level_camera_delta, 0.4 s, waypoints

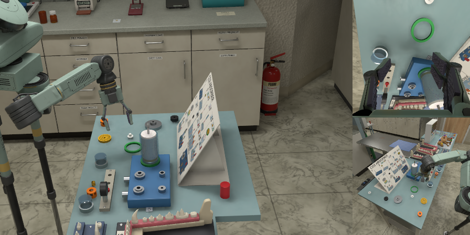R -257 949 1592, 19 96 -22, 94 -12 32, 80. Base. Camera 1090, -2 50 86, 100 3 0

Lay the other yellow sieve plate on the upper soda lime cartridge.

R452543559507562508500 B500500500
